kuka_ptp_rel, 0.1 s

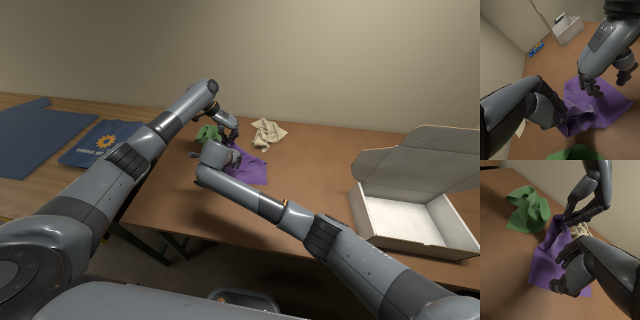R joints 44 -1 -60 78 2 -92 82, 554 126 68, -2 0 -100, 97 -22 -2, 34, tips 17 21 124, 26 72 125, 6 72 125, -15 73 121. L joints 56 32 -34 60 86 -82 -63, 670 143 119, 0 1 -100, -4 100 1, 0, tips 15 -36 124, 24 -50 125, 6 -51 125, -13 -48 121. Torso joints 712. Base. Head 9 49. Camera 127 12 624, 65 10 -75, 15 -99 0

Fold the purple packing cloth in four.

R: PTP_REL {A1 1.38, A2 0.22, A3 -1.72, A4 -1.56, A5 1.72, A6 1.73, A7 1.40}
L: PTP_REL {A1 -0.03, A2 0.00, A3 -0.02, A4 0.07, A5 -0.03, A6 0.03, A7 0.04}
